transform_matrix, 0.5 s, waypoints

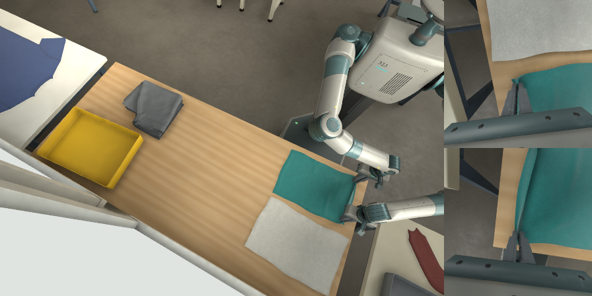R 453 167 815, 0 0 -100, 4 -100 0, 7. L 679 169 816, 0 0 -100, 4 -100 0, 5. Base. Camera 1076 -322 1986, -34 -17 -92, -49 87 1
right matrix: 0.999 0.038 -0.001 0.453 0.038 -0.999 0.002 0.167 -0.001 -0.002 -1.000 0.815; gripper: 0.007
left matrix: 0.999 0.043 0.000 0.679 0.043 -0.999 -0.004 0.169 0.000 0.004 -1.000 0.816; gripper: 0.005
base: 0.000 0.000 0.000

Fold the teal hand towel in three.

right matrix: 0.999 0.037 -0.002 0.453 0.037 -0.999 -0.001 0.160 -0.002 0.001 -1.000 0.822
left matrix: 0.999 0.042 0.000 0.679 0.042 -0.999 -0.005 0.163 0.000 0.005 -1.000 0.823
